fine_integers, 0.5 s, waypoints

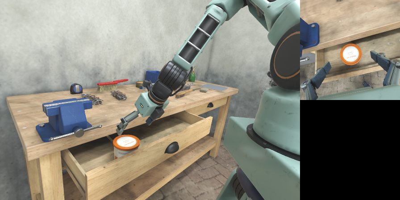R 344 -324 897, 40 -39 -83, -70 -71 -1, 138. Camera 299 264 1195, -1 -96 -29, -100 -1 9
34443,-32439,89715,26046,-10760,7882,13765

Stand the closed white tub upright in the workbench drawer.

33922,-32000,92226,26049,-10759,7886,13766
